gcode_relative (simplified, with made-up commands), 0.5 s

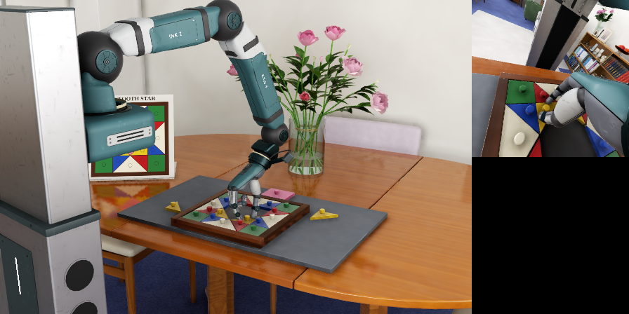R 438 -80 748, -10 -21 -97, -91 43 0, 12, tips 15 27 124, 15 64 125, 6 44 70. Base. Camera -628 -1034 1338, 70 65 -29, 68 -73 -1

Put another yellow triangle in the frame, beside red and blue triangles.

G91 G1 X-5.8 Y30.9 Z27.9 A-0.3 B0.4 C4.3 S13.0
M100 (thumb) 0.0 1.7 -0.1
M100 (middle) 0.1 0.1 1.0
